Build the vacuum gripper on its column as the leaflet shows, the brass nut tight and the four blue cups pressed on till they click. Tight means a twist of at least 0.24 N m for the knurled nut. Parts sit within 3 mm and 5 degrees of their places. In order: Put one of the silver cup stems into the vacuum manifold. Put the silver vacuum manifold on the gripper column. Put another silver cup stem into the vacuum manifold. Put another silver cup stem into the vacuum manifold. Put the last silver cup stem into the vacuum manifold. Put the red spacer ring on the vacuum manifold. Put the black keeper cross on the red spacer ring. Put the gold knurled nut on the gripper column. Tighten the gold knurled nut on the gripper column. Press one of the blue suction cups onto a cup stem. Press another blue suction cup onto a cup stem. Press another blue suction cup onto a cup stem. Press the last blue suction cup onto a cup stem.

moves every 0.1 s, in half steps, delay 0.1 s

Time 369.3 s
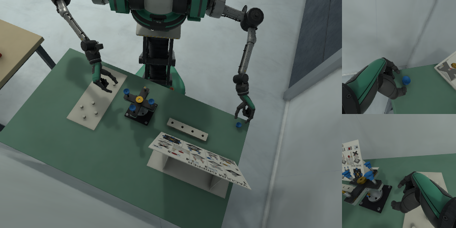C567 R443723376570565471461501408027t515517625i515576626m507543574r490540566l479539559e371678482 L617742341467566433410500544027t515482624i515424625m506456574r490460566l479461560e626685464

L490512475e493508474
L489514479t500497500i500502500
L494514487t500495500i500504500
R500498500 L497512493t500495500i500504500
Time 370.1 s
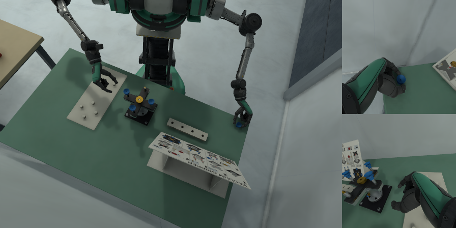C567 R443723376570565471461501408027t515517625i515576626m507543574r490541566l479539559e371679482 L615746336467566432410500544017t515475624i515430625m506456574r490460566l479461560e624687459

Lt500496500i500504500
Lt500496500i500504500
Lt500496500i500504500
Lt500499500i500501500
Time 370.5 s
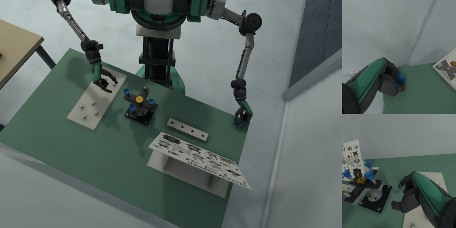C567 R443723376570565471461501408027t515517625i515576626m507543574r490541566l479539559e371679482 L615746337467566432410500544011t515471624i516434625m506456574r490460566l479461560e624687459

Lt500495499i500505499m500500498r500500499l500500499
Lm500500497r500500497l501500497
L502496501t500495499i500506499m500500497
L502482501500502500500t500494499m500500497r500500497l501500497
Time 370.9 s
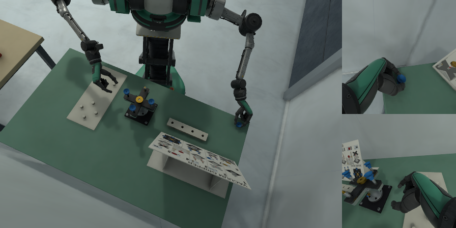C567 R443723376570565471461501408027t515517625i515576626m507543574r490540566l479539559e371679482 L615746337467566432410500544009t515470624i515435625m506456572r490460564l479461557e624687459

L498464499500506500500i501506499m500500497r500500497
L490448501500512500500t500493498m500500497l500500498
L477440502499516502500t501493498i501507498m500500497r500499497l500500498
L450440504499518502500t501492498m500500497l500499498
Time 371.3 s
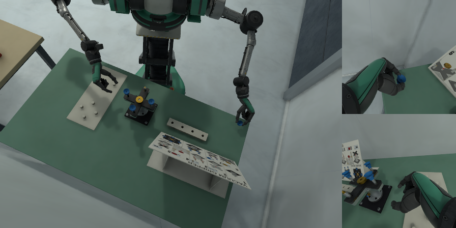C567 R443723376570565471461501408027t515517625i515576626m507543574r490540566l479539559e371679482 L613736337462566435413500550008t515469624i515436625m507456568r490460560l479461555e626684462

L421446505499518502500i501508498m500500497
L404454506500516500500r500499498l500499498
L397460506499516502500t501492498i501508498m500499498
L394466507499516502500m500499498
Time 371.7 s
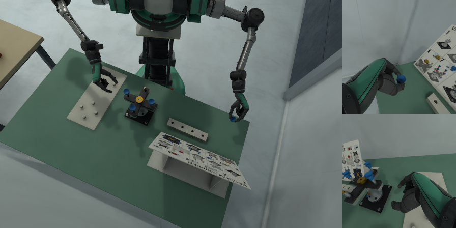C567 R443723376570565471461501408027t515517625i515576626m507543574r490541566l479539559e371679482 L595726338454565439420499560008t515469624i515437625m507456565r490459558l479459552e626683462

L396468508499516502500t501491498i501509498r499499498l500499499
L396470508500516500500m500500499
L395470510499516502500t501490497l500499499
L396472515499518502500i502510497r500499499e489502472
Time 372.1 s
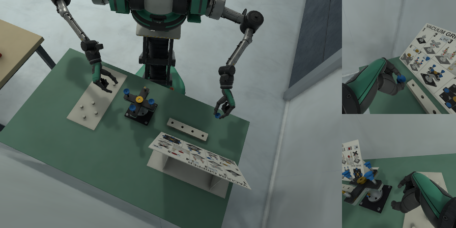C567 R443723376570565471461501408027t515517625i515576626m507543574r490540566l479539559e371679482 L573720340448564444427499568007t515468624i515437625m507455563r490458556l478458551e624685457

L397472518499518502500t501489497i502511497e489500472
L398470524499518502500e487500471
L398472528500518500500
L400472532500518500500i501511496
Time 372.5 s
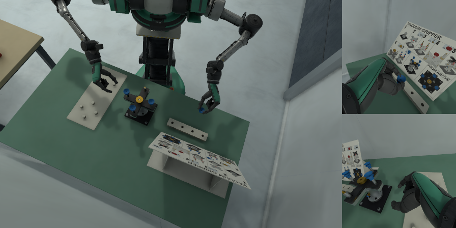C567 R443723376570565471461501408027t515517625i515576626m507543574r490540566l479539559e371679482 L551714346441564451436500577006t515467624i516438625m507455563r490457556l478458551e622685451

L401472535499518502500
L403472538499516502500t501489497i502512496
L404472541499516502500t501488497i502511497
L404472544499518502500t500490497i501509497e477498462
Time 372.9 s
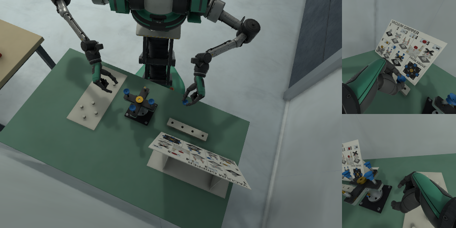C567 R443723376570565471461501408027t515517625i515576626m507543574r490540566l479539559e371679482 L531708354435563458445500584005t515467624i516439625m507455563r490457556l478458551e618687444

L406472545499518502500
L405472547500514500500
L403474546502512501500
L401476544500514500500e452502444
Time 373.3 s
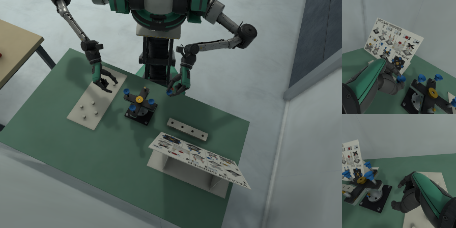C567 R443723376570565471461501408027t515517625i515576626m507543574r490541566l479539559e371679482 L511703364430563465455499589004t515466624i515439625m507455563r490457556l478458551e611687434

L405482542499516502500e447500448
L417492535499518502500e455502458
L432500526499518502500t502490497i502511497
L449512513500514500500
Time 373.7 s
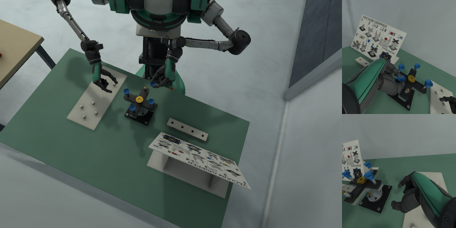C567 R443723376570565471461501408027t515517625i515576626m507543574r490541566l479539559e371679482 L493701371426562473466500594004t515466624i516439625m507455563r490457556l478458551e602688425

L465520504500510500500
L481516500t500489497
L494506501
hold
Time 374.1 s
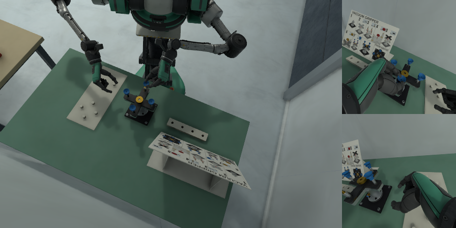C567 R443723376570565471461501408027t515517625i515576626m507543574r490541566l479539559e371679482 L488703372425562476470500595003t515465624i516440625m507455563r490457556l478458551e599690423

hold
hold
hold
hold
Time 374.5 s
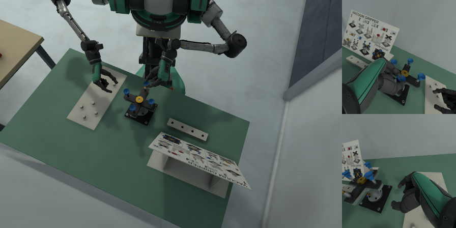C567 R443723376570565471461501408027t515517625i515576626m507543574r490541566l479539559e371679482 L488703372425562476470500595003t515465624i516440625m507455563r490457556l478458551e599690423

L500500500498500503500
L497502501496500507500
L496506500496500510500t502490497
L496506500495500511500
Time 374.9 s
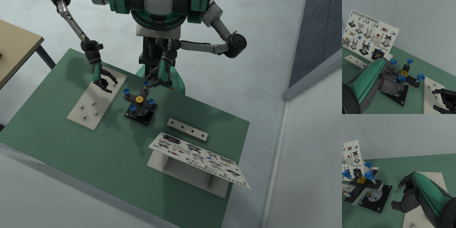C567 R443723376570565471461501408027t515517625i515576626m507543574r490540566l479539559e371679482 L488704372423558475470500595003t515466624i516439625m507455563r490457556l478458551e599691424

L496506500494500510500
L496506500493500512500
L496506500494500510500
L496508500496500507500
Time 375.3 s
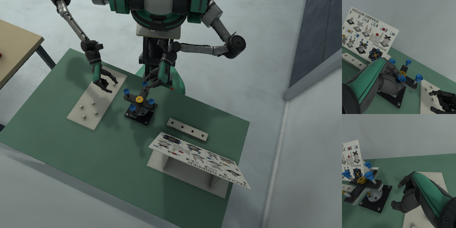C567 R443723376570565471461501408027t515517625i515576626m507543574r490541566l479539559e371679482 L486705372418551473470502595004t515466624i516439625m507455563r490457556l478458551e600695426

L497510501498500503500
L500510500
L500510500
L500512500
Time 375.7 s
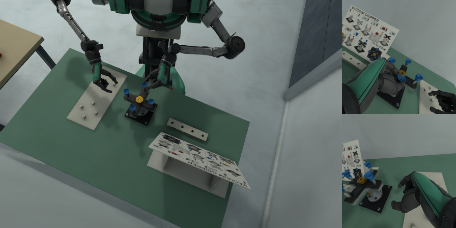C567 R443723376570565471461501408027t515517625i515576626m507543574r490540566l479539559e371679482 L486707372418550472470503595004t515467624i516439625m507455563r490457556l478458551e600697426

L500510500
Le502496501
hold
hold
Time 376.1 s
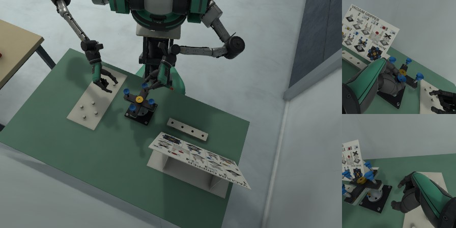C567 R443723376570565471461501408027t515517625i515576626m507543574r490540566l479539559e371679482 L486708372418549472470503595005t516467624i516439625m507455563r490457556l478458551e600697427

hold
L500506500t502482494i502517494
L500512500t503479493i503519493
L500516500t502479492
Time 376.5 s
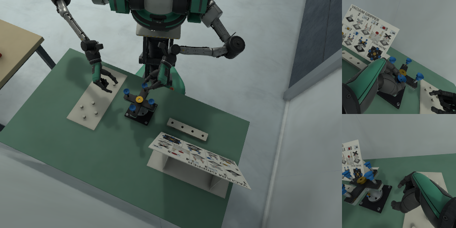C567 R443723376570565471461501408027t515517625i515576626m507543574r490541566l479539559e371679482 L486708372417549472470503595006t517468624i516438625m507455563r490457556l478458551e600697427

L500518500
L498518499
Li501520492
L498516499
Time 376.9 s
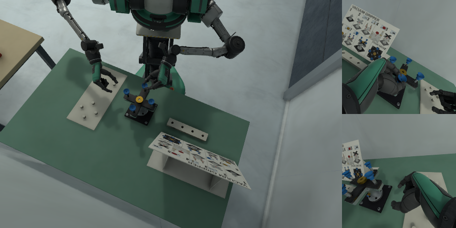C567 R443723376570565471461501408027t515517625i515576626m507543574r490541566l479539559e371679482 L486708372417548472470504595006t518468624i516438625m507455563r490457556l478458551e601697427

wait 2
L499506497503500499500t500484495i502516495
L498512499t500495499i501505499
Lt500501500i500499500
Lt500501500
L498512499504498498500t499502500i499498500
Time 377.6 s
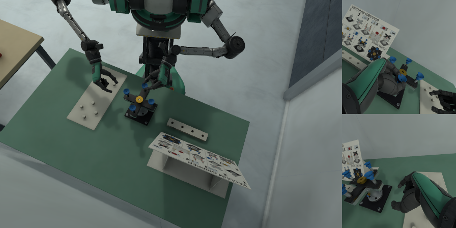C567 R443723376570565471461501408027t515517625i515576626m507543574r490541566l479539559e371679482 L486709372417548472470504595008t519469624i517436625m507455563r490457556l478458551e601698427

L498510499t499502500i499498500
L498508499503500499500t498506500i500496500m500500502r500501501l500501501
Lt497512499i500489499m500501505r500501502l500500503
Li499490500m500500506r500502506l500501504
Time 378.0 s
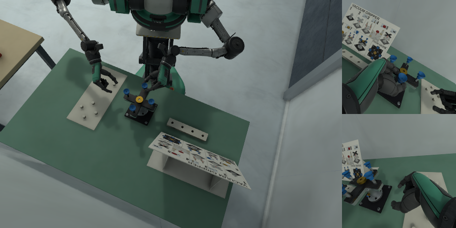C567 R443723376570565471461501408027t515517625i515576626m507543574r490540566l479539559e371679482 L486710372418549472470503595016t518474625i516432626m507455564r490458556l478459551e600698427

Lt498506500i499494500m500500506r500501504l501503504
L500498500i499499500m500500506r500503504l501502505
Lr500502503
L500498500r500501503
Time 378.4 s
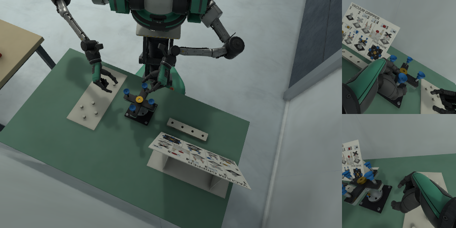C567 R443723376570565471461501408027t515517625i515576626m507543574r490540566l479539559e371679482 L486710372417549472470503595028t516483624i515424625m507456572r490461562l478461557e600698427

Ll500500502
hold
Lr500499501
Lm500501501r500499501
L506486501501502498500r500499501
L520464506500508496500
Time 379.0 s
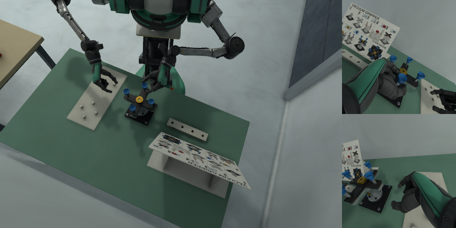C567 R443723376570565471461501408027t515517625i515576626m507543574r490541566l479539559e371679482 L486710372418549473470502595028t516483624i515424625m507456574r490460565l478461560e601697427

L540450497501514494500r500500501
L559454481504522490500
L575466460504524490500t499506500i500494500e553442543
L582480445503522492500t499508500i500492500e545450542
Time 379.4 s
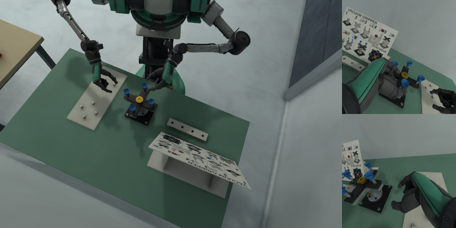C567 R443723376570565471461501408027t515517625i515576626m507543574r490541566l479539559e371679482 L495701370418554483481502598028t516483624i515423625m507457575r490460566l478461560e610687434

L582492436503518492500
L583498432503516492500
L581504430501516494500
L578504431500516493500
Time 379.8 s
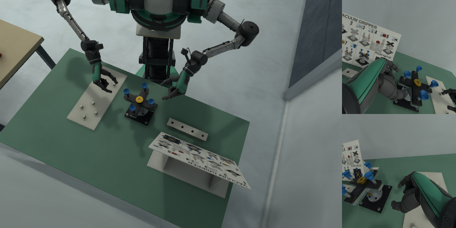C567 R443723376570565471461501408027t515517625i515576626m507543574r490540566l479539559e371679482 L512700357420559494494501600039t515490624i515416625m507457575r490460566l478461560e615682439

L571506439501516491500
L561504448501514494500
L547504459501512494500
L537504467500510496500
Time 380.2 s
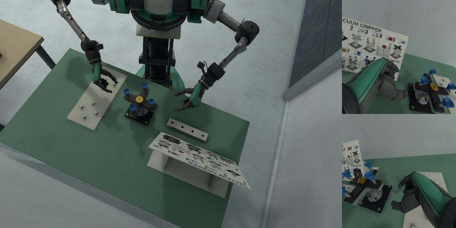C567 R443723376570565471461501408027t515517625i515576626m507543574r490540566l479539559e371679482 L526701345422563503504500600039t514491624i515416625m507457575r490460566l478461560e613683437

L524502477499506497500
L511502490
hold
hold
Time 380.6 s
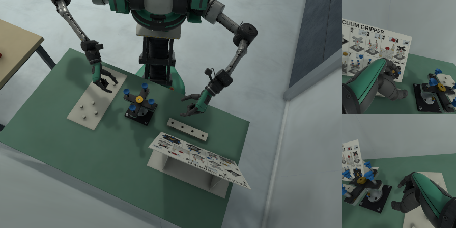C567 R443723376570565471461501408027t515517625i515576626m507543574r490540566l479539559e371679482 L531702341423564506508500600039t515491624i515416625m507457575r490460566l478461560e612684435

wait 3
L500500500
hold
hold
R483486501t500495500i500506500
R464472501498502499500t500492500i500508500
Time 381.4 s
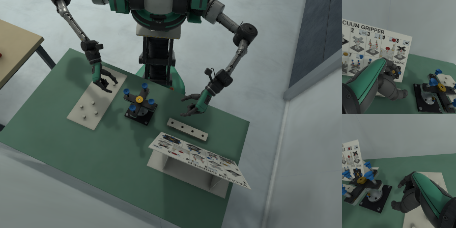C567 R443723376570565472461501408028t515517625i515576626m507543574r490540566l479539559e371678483 L531702341423564506508500600039t515491624i515416625m507457575r490460566l478461560e612684435

R447460502
R444456503498502499500
R447460502498502499500
R457466501
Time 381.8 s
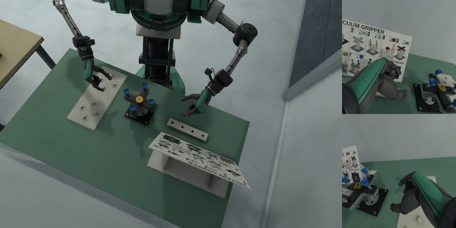C567 R433715376570564469460500408039t515510625i515584626m507543574r490540566l479539559e372671490 L531702341423564506508500600039t515491624i515416625m507457575r490460566l478461560e612684435

R464474501500502500500
R473478502
R484488499
hold
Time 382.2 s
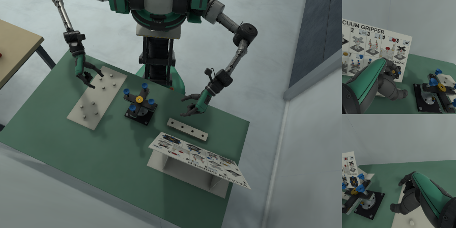C567 R426709376570564468459500409039t515509625i515584626m507543574r490540566l479539559e372667493 L531702341423564506508500600039t515491624i515416625m507457575r490460566l478461560e612684435

R500500500
hold
hold
hold
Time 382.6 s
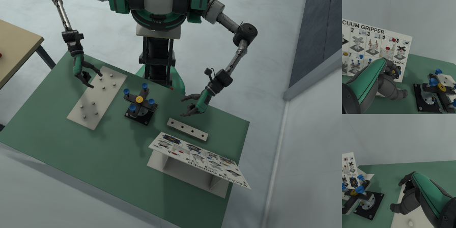C567 R425709376570564468459500409039t515509625i515584626m507543574r490540566l479539559e372667493 L531702341423564506508500600039t515491624i515416625m507457575r490460566l478461560e612684435

hold
hold
hold
hold
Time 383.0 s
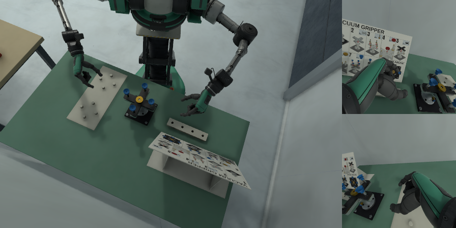C567 R425709376570564468459500409039t515509625i515584626m507543574r490540566l479539559e372667493 L531702341423564506508500600039t515491624i515416625m507457575r490460566l478461560e612684435

hold
hold
hold
hold
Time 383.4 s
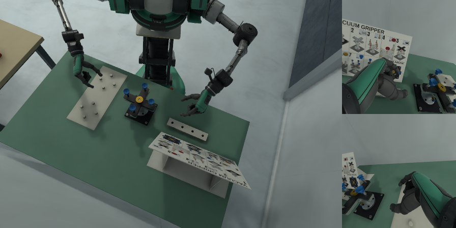C567 R425709376570564468459500409039t515509625i515584626m507543574r490540566l479539559e372667493 L531702341423564506508500600039t515491624i515416625m507457575r490460566l478461560e612684435

done
